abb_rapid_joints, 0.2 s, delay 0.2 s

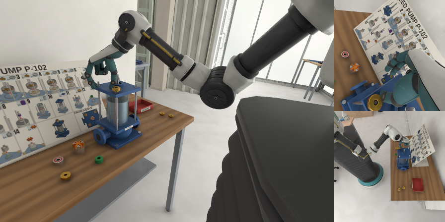R joints 24 25 100 31 -86 -5, 539 -339 235, 0 0 -100, 98 20 0, 41, tips 12 19 125, 24 75 125, 6 75 125, -10 40 66, -21 39 60. Torso joints 426. Base. Camera 218 204 435, 15 -90 -42, -97 -21 10
MoveAbsJ [24.0,24.6,99.8,30.8,-85.7,-5.4], vmax, fine, tool0;
g_MoveTo 40.8;
Set_thumb [11.9,18.8,124.5];
Set_index [23.7,74.7,125.0];
Set_middle [6.0,74.6,124.8];
Set_ring [-10.0,40.1,66.3];
Set_little [-21.4,39.5,59.6];
Set_torso [426.4];
Set_base [0.0,0.0,0.0];

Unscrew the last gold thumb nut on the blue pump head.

MoveAbsJ [19.3,24.7,107.0,30.1,-87.2,-2.3], vmax, fine, tool0;
g_MoveTo 39.9;
Set_thumb [15.1,19.5,124.5];
Set_index [23.7,74.8,125.1];
Set_middle [5.9,74.7,124.9];
Set_little [-21.1,39.5,59.7];
Set_base [-0.2,0.0,0.0];
